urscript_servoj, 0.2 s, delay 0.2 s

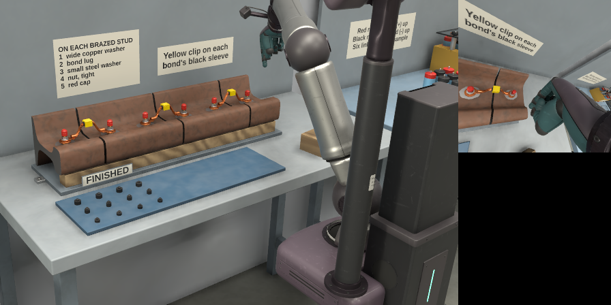R joints -19 27 -58 67 26 60 -4, 610 -184 1034, 0 0 -100, 87 -50 0, 0, tips 21 44 81, 17 47 124, 6 44 74, -10 40 66, -22 39 60. Torso joints 472. Base. Camera -711 1003 1539, 71 -57 -41, -61 -79 4
servoj([-0.3243, 0.4770, -1.0189, 1.1716, 0.4534, 1.0459, -0.0761])
rq_move(255)
set_thumb([0.021, 0.044, 0.081])
set_index([0.017, 0.047, 0.124])
set_middle([0.006, 0.044, 0.074])
set_ring([-0.010, 0.040, 0.066])
set_little([-0.022, 0.039, 0.060])
set_torso([0.472])
set_base([0.000, 0.000, 0.0000])

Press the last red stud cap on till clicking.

servoj([-0.5363, 0.2379, -1.1357, 1.3436, 0.2452, 1.0480, -0.0466])
set_thumb([0.022, 0.044, 0.080])
set_ring([-0.010, 0.040, 0.067])
set_base([0.000, 0.000, -0.0004])
